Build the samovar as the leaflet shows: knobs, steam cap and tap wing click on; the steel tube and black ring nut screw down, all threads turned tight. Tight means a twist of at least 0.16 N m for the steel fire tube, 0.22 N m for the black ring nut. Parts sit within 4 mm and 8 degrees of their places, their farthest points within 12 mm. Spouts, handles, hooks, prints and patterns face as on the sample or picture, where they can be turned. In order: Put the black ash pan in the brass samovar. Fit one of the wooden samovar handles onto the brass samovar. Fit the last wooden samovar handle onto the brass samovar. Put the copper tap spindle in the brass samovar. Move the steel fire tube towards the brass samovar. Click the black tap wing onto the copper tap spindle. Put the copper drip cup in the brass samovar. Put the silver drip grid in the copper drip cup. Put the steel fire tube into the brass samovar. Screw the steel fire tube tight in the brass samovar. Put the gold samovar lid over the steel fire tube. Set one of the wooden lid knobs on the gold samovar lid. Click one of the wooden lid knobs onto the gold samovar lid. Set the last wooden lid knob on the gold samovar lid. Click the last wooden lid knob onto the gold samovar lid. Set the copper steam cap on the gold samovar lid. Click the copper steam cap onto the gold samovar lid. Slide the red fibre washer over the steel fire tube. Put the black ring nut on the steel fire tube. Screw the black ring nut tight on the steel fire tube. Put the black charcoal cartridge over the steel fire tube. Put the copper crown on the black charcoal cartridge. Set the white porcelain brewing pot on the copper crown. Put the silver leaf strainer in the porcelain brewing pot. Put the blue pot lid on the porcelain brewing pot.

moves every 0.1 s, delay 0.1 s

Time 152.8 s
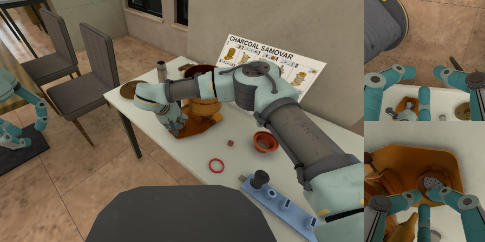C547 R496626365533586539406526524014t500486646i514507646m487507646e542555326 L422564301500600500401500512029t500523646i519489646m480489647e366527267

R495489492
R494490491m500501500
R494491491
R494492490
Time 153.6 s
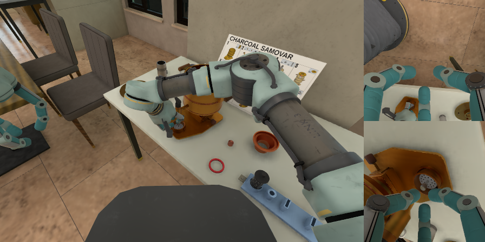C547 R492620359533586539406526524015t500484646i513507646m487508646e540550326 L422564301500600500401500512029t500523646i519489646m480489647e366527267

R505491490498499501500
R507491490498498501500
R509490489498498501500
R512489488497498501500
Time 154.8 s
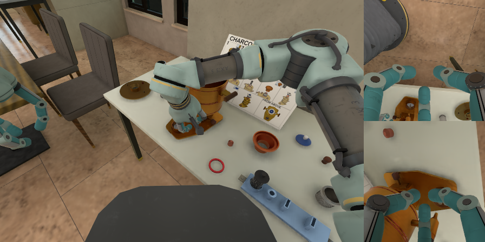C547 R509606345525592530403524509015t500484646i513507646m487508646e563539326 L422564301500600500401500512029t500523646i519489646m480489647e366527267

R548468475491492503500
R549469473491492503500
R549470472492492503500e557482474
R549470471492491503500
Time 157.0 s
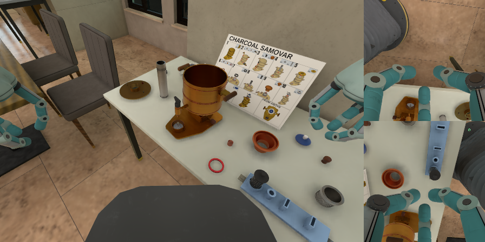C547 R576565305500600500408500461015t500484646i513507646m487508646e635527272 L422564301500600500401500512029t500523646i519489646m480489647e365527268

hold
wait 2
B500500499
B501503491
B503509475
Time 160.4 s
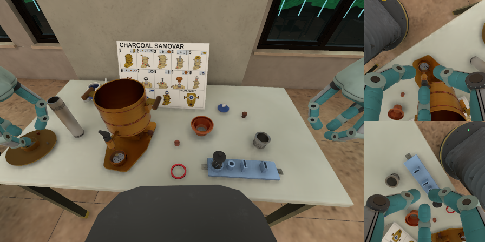C547 R576565305500600500408500461015t500484646i513507646m487508646e635527272 L422564301500600500401500512029t500523646i519489646m480489647e365527267

L494501508500496500500t500512500i511494500m489494500
L488503519500493500500t500516500i515492500m486492500
L483505528500490500500t500513500m488493500
L478508538500486500500
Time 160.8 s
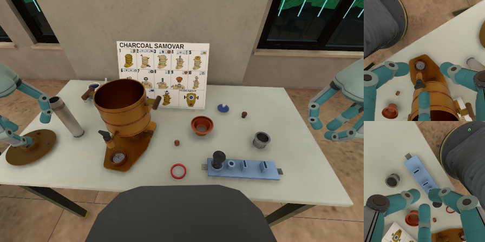C547 R576565305500600500408500461015t500484646i513507646m487508646e634527272 L419565306500600500400500506054t500536647i530483646m470483647e365528268

L474510544501483500500e502501509
L471510548501482500500
L471510549501481500500
L471511549501481500500
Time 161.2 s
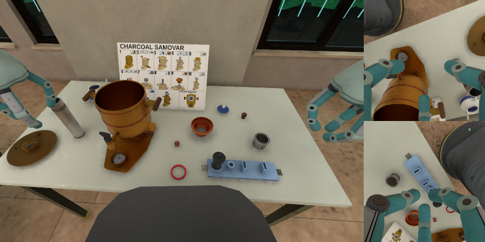C547 R576566305500600501408500461015t500484646i513507646m487508646e635528272 L410570322500600499401500485064t500540647i535480646m465480647e366530270

L471511549501481501500
L471511550501482501500
L471512549501482501500
L472515547501482500500
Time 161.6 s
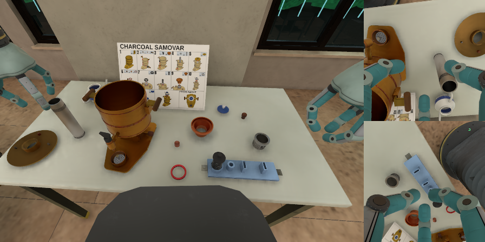C547 R576566305500600500408500461015t500484646i513507646m487508646e635528272 L399575340500600499407500462064t500540647i535480646m465480647e369531277

L474517544501482500500
L479518537501485500500
L484516528501488501500
L491513516501493501500
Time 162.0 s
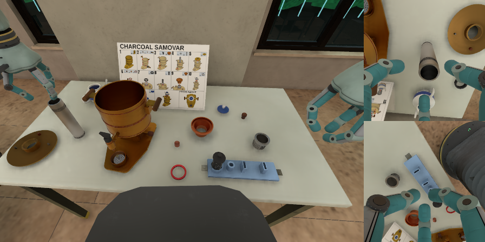C547 R576566305500600500408500461015t500484646i513507646m487508646e635528272 L391581355501600499416500445064t500540647i535480646m465480647e375534287

L496508508501496501500
L499504502
hold
hold
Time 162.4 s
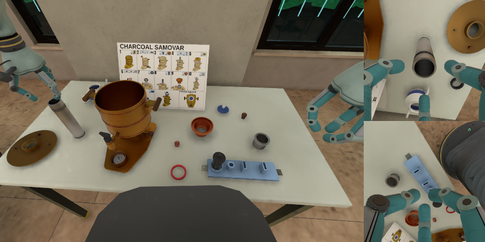C547 R576566304500600500408500461015t500484646i513507646m487508646e635528272 L388585359500600500420500439064t500540647i535480646m465480647e377536290

hold
hold
hold
L501498499
L502498499
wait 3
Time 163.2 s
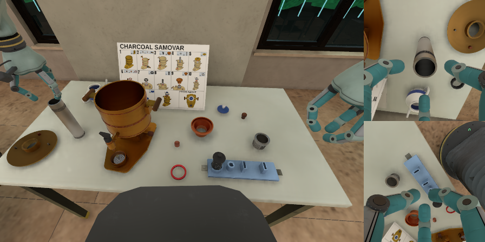C547 R576566304500600500408500461015t500484646i513507646m487508646e635528272 L388585359500600500420500439064t500540647i535480646m465480647e377536290

L500503499
L500507498
L499514498500500499500
L499518498
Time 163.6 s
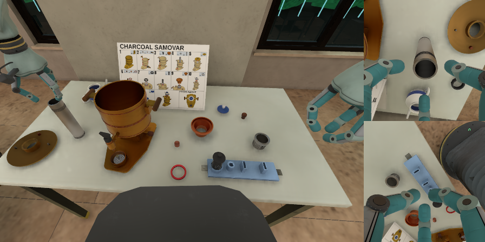C547 R576566305500600500408500461015t500484646i513507646m487508646e635528272 L388587359500600500420500440064t500540647i535480646m465480647e376537290

L499520499
L500519499
L500517499
L500515499t500496500i496502500m504502500
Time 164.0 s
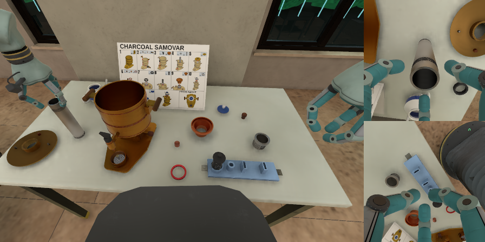C547 R576566305500600500408500461015t500484646i513507646m487508646e635528272 L388593359500600500420500439064t500540647i535480646m465480647e375541290

L500511499t500495500m505503500
L501507499t500495500i496502500
L501503499t500495500i496502500m505503500
Lt500495500i496502500m505503500
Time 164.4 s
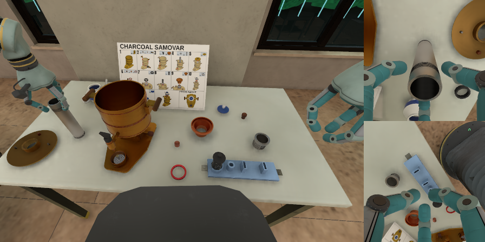C547 R576566304500600500408500461015t500484646i513507646m487508646e635528272 L388598359500600500420500439054t500535647i531482646m470482647e375543290

Lt500495500i496502500m505503500
Lt500495500i496502500m505503500
Lt500495500i496502500m505503500
Lt500499500i496502500m505503500
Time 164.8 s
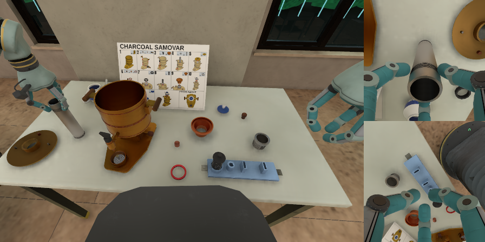C547 R576566304500600500408500461015t500484646i513507646m487508646e635528272 L388599359500600500420500439043t500529647i526485646m475485647e375544290

Lt500501500i496502501m500500499
Lt500498500i499500500m503502499
Lt500489497i490506496m512507495
Lt500482493i483510491m521512490
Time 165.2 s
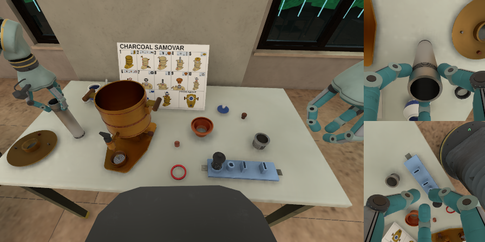C547 R576566305500600500408500461015t500484646i513507646m487508646e635528272 L388599359500600500420500439041t500529647i524486647m476486647e375544290

Lt500483493i482511491m521512490
Lm520512490
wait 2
L500495499
L500491499
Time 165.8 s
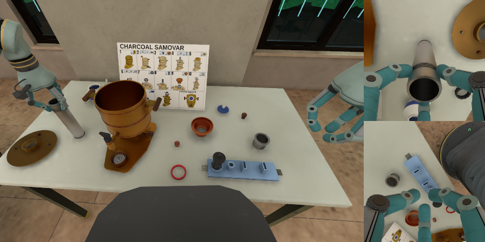C547 R576566304500600500408500461015t500484646i513507646m487508646e635528272 L388599359500600500420500440037t500527646i523486646m477486646e375544290

L501480499501499500500
L502469499501497500500
L503454499501495501500t500484493i481511490m521513489
L505444499501494501500t500481492i479513489m523515488
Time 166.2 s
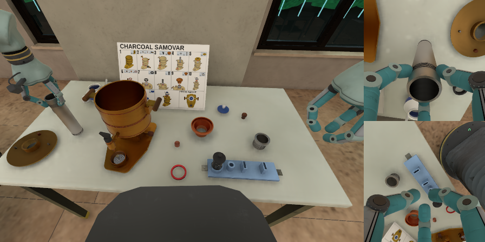C547 R576566304500600500408500461015t500484646i513507646m487508646e635528272 L388592359501600501422501438037t500527646i523486646m477486646e375541290

L509437500502493501500t500479491i476514487m525516486
L511436501502492500500t500478490i475515486m527517484
L515437503502492500500
L518438503501492500500
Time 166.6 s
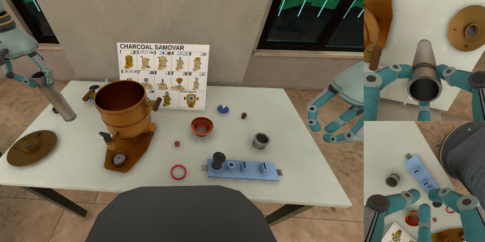C547 R576566304500600500408500461015t500484646i513507646m487508646e635528272 L391570360500600503428502431037t500526646i523486646m477487646e379530291

L523440504501492500500
L528442505500492500500
L535448507500492500500
L541454507500492500500
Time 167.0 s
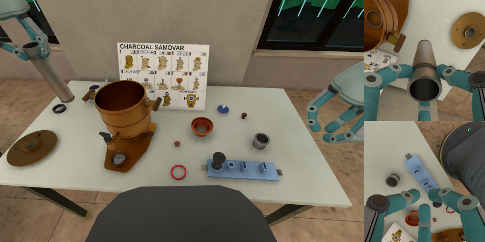C547 R576566304500600500408500461015t500484646i513507646m487508646e635528272 L400549362500600503435502424037t500526646i523486646m477487646e388516294

L548464506500492500500
L553472505500492500500
L556482502499492500500
L555489499499493499500
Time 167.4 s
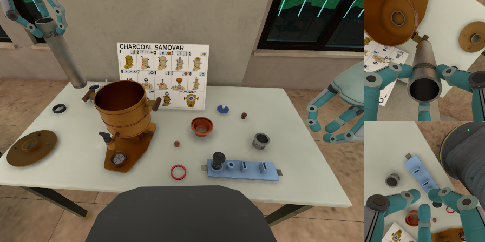C547 R576566304500600500408500461015t500484646i513507646m487508646e635528272 L414538365499600503442502418037t500526646i523486646m477487646e402507299

L550495495499494499500
L544498493499495499500
L537498491499495499500
L532499490499495499500
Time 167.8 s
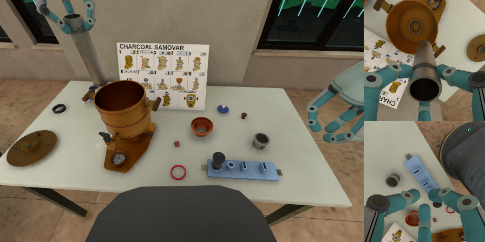C547 R576566304500600500408500461015t500484646i513507646m487508646e635528272 L435535364499600502450501414037t500526646i523486646m477487646e411505303

L527501489499496499500
L522506490499497500500
L516512492500498500500
L511518494500498499500
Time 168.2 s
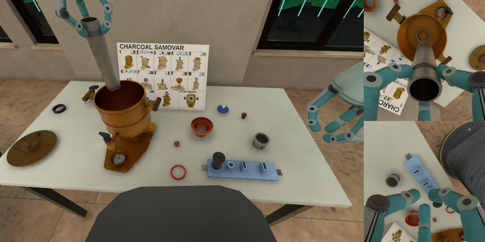C547 R576566304500600500408500461015t500484646i513507646m487508646e635528272 L445537361500600500454500411037t500526646i523486646m477487646e413505304

L505523496
L502526497
L499528498i476516486m527516485
L499529498
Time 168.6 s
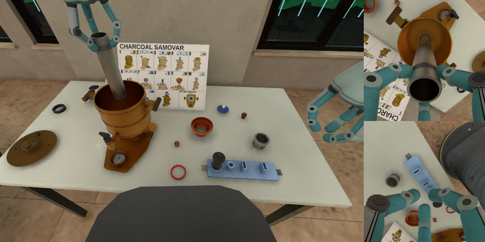C547 R576566304500600500408500461015t500484646i513507646m487508646e635528272 L448545360501600500456501410037t500526646i523486646m477487646e409512306

L499532499
L500535499
L500536498
L499534498
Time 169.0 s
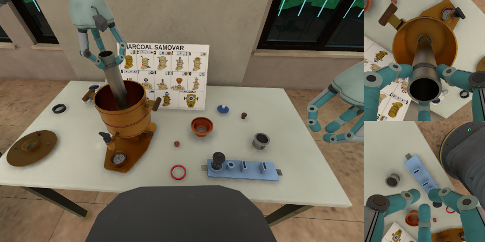C547 R576566304500600500408500461015t500484646i513507646m487508646e635528272 L448558360501600500456501410037t500527646i523487646m478487646e405521309

L499526498
L499518499
L500508499500500500500
hold
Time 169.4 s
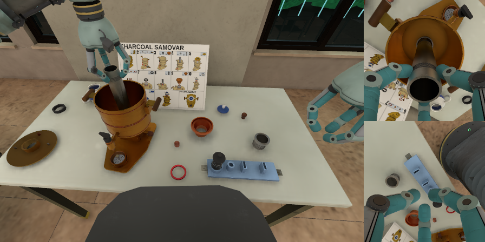C547 R576566304500600500408500461015t500484646i513507646m487508646e635528272 L448568360501600500455501410037t500527646i523487646m478487646e402529310

hold
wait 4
L498498499
hold
hold
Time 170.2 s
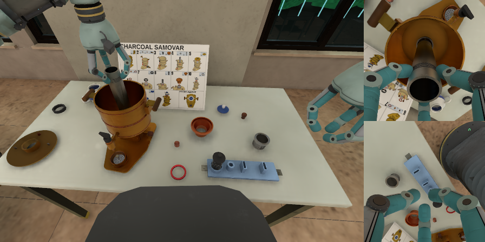C547 R576566304500600500408500461015t500484646i513507646m487508646e635528272 L448568360501600500456500410037t500527646i523487646m478487646e402530310

hold
L499501498
L500504498
L500508498501500501500m525517485
L500510499
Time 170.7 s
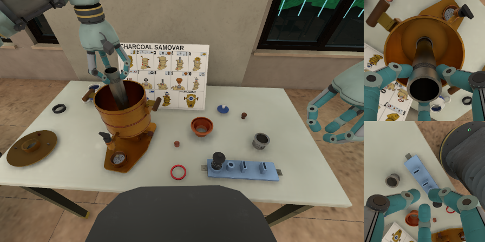C547 R576566304500600500408500461015t500484646i513507646m487508646e635528272 L447569360501600500456500410037t500527646i523487646m478487646e401530310

L499511499
L499510499
L499507499
L499505498
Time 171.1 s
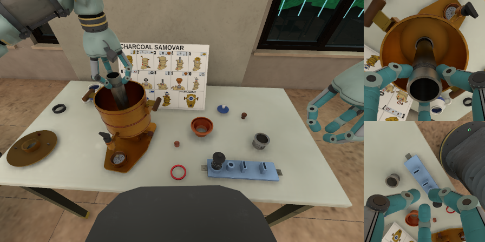C547 R576566304500600500408500461015t500484646i513507646m487508646e635528272 L447573360500600501456501410037t500527646i523487646m478487646e401533310

hold
hold
hold
L499499499500508500500t500481492i478514488m523515488
L499499499500518500500t500483492i480513489m521514489
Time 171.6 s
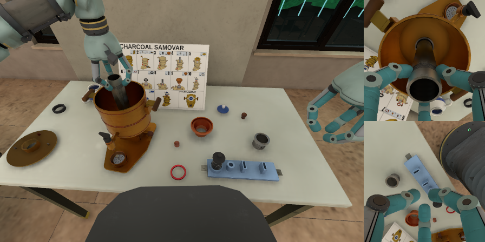C547 R576566304500600500408500461015t500484646i513507646m487508646e635528272 L447575360500600501455501410037t500526646i523487646m477487646e400534310

L499499498500536500500t500484493i482513490m520513490
L499499498500550500500t500485494i483512491m519512491
L499499498500559501500i484511492m518511492
L499499499500562501500
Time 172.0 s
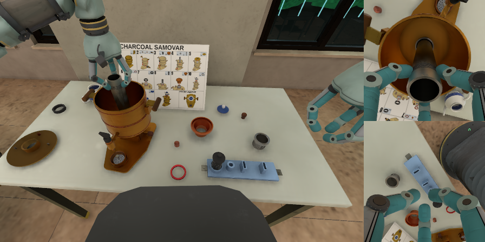C547 R576566304500600500408500461015t500484646i513507646m487508646e635528272 L447575360500600501426501433037t500527646i523486646m477487647e400532310

L499499499500562501500t500486495i485511493m517511492
L499499499499562501500
L499499499499562501500i486511493m517510492
L499499499500563500500
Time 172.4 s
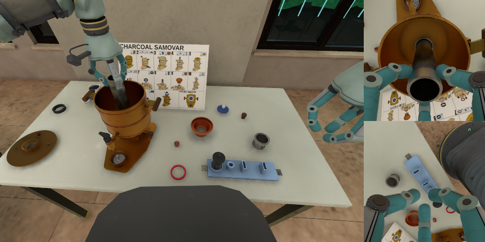C547 R576566304500600500408500461015t500484646i513507646m487508646e635528272 L448575360500600501400500505037t500527646i523486646m477487647e400528309

L499499499500563500500
L499499499500562500500
L499499499500562501500
L499499499500562501500
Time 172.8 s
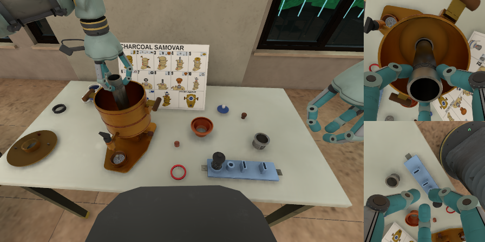C547 R576566304500600500408500461015t500484646i513507646m487508646e635528272 L448575360500600501433499574037t500527646i523487646m477487647e401525308

L499499499500563501500
L499499499500563500500
L499499499500563500500
L499499499500562500500
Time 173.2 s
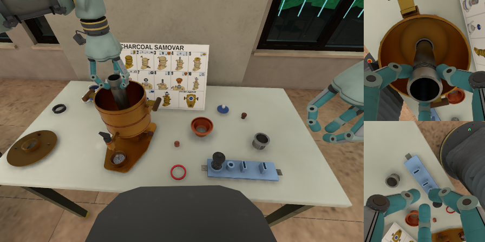C547 R576566304500600500408500461015t500484646i513507646m487508646e635528272 L447575360500600500505500600037t500527646i523487646m477487647e401522307

L499499499500562501500
L499498499500562501500
L499498499500563501500
L500498499500563500500
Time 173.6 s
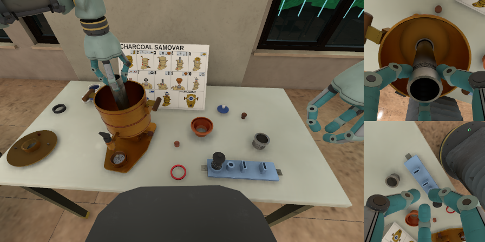C547 R576566304500600500408500461015t500484646i513507646m487508646e635528272 L447575360499600500574500568037t500527646i523487646m477487647e402520306

L500498499500563500500i486511493m516509493
L499498499500562500500
L499498499500562500500
L500498498500562500500
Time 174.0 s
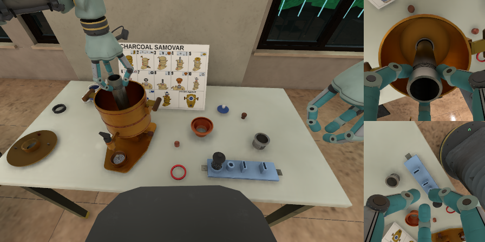C547 R576566304500600500408500461015t500484646i513507646m487508646e635528272 L448575360500600500600500495037t500527647i523487646m477487647e402518306

L500498498500563500500
L500498498500563500500
L499498498500562500500
L499498498500558500500
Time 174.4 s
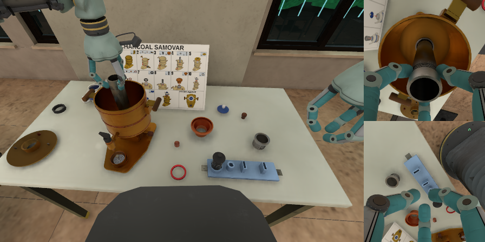C547 R576566304500600500408500461015t500484646i513507646m487508646e635528272 L447575360500600500574501433037t500527646i523487646m477487647e403516305

L499498498500541500500
hold
hold
hold
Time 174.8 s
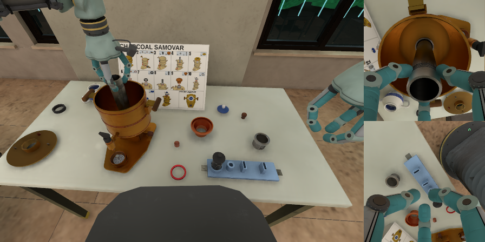C547 R576566304500600500408500461015t500484646i513507646m487508646e635528272 L447575360500600500519500402037t500527646i523487646m477487647e403515305

L500500499500493500500t500490496i489508495m512508495
L500500499500484500500t500496499i496503499m504503499
L500500499500466500500t500501500i500499500m499500500
L499500499500449500500t500502500i502499500m498499500
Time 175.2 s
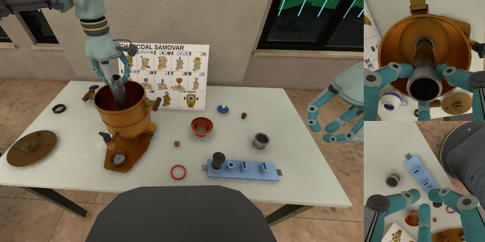C547 R576566304500600500408500461015t500484646i513507646m487508646e635528272 L447575360500600500526500403038t500528647i524487646m477486647e403516305

L499501499500438500500t500503500i502498500m497499500
L499500499500435500500t500504500i503498500m497499500
L499499499501434500500t500505500i504497500m495498500e499508503
L499498498501434500500
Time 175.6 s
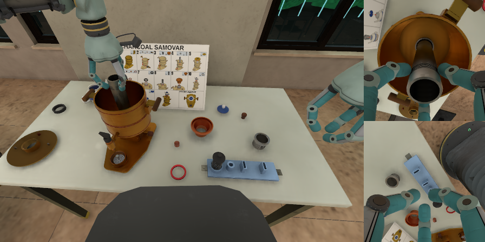C547 R576566304500600500408500461015t500484646i513507646m487508646e635528272 L447576360499600500582500442045t500531647i527485646m474485647e403517306

L499499498501434500500
L500499499501434499500
L500499499500434499500
L500499499500434499500
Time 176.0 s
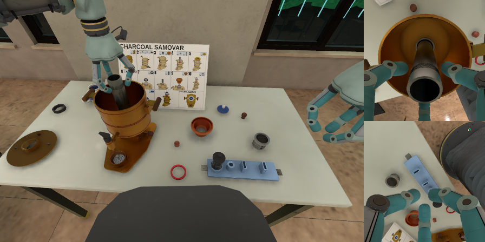C547 R576566304500600500408500461015t500484646i513507646m487508646e635528272 L447575360499600500598500522053t500535647i530483646m470483647e402519306

L499499499500434500500
L499499499500434500500
L499499498500434500500
L499499499500434500500
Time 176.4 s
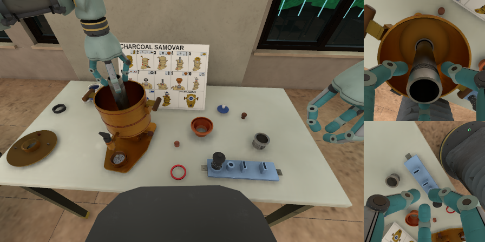C547 R576566304500600500408500461015t500484646i513507646m487508646e635528272 L447576360500600500550500587053t500535647i530483646m470483647e401521307

L500499498500434500500
L500499499501434500500
L500499499501434500500e500511504
L499499499500434500500
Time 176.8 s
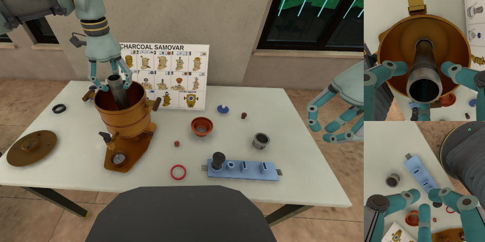C547 R576566304500600500408500461015t500484646i513507646m487508646e635528272 L448576360500600500470500595053t500535647i530483646m470483647e401523307

L499499499500434500500
L499499499500434500500
L500499498500434500500
L499499498500434499500
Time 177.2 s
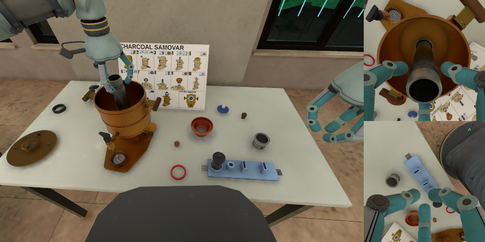C547 R576566304500600500408500461015t500484646i513507646m487508646e635528272 L447576360499600500409499542053t500535647i530483646m470483647e401527308

L499499499501434500500
L499499499501434500500
L500499499500434500500
L500499499500436499500t500495500i497502500m505503499
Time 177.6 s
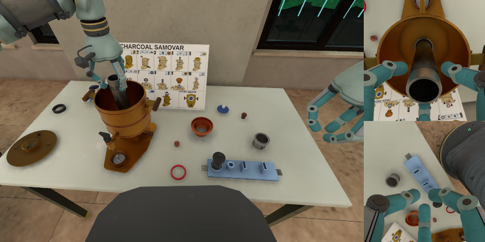C547 R576566304500600500408500461015t500484646i513507646m487508646e635528272 L447576360499600501408500461053t500535647i530483646m470483647e400530309

L499498499500449499500i496502500
L499499498500466500500t500495500i496502500m505503500
L499499498500490500500t500495500i496502500m504502500
L500499499500511500500t500495500i496502500m504502500
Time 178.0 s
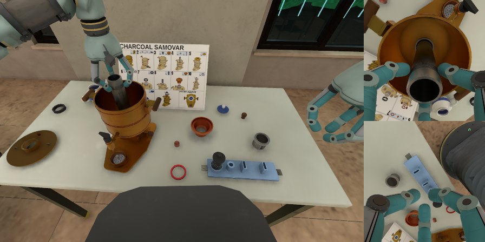C547 R576566304500600500408500461015t500484646i513507646m487508646e635528272 L448576360500600500448500414045t500530647i527484646m474485646e400533310

L500499499500534500500t500497500i496502500m501500500
L499499499500551500500i499501499m502501499
L499498499500561500500t500493497i494504497m508504497
L499499499500564500500t500489496i490507496m513507495
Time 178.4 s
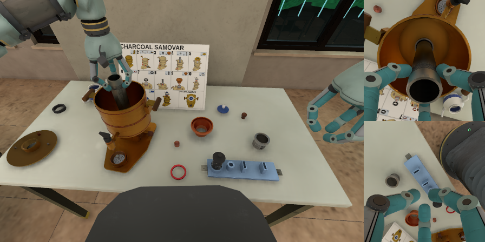C547 R576566304500600500408500461015t500484646i513507646m487508646e635528272 L448576360500600500427500432040t500528647i524485647m475486647e401532310

L499498499500565500500i489507496m513507495
L500498499500565500500
L500498499500565500500i490507496
L500498499500565500500
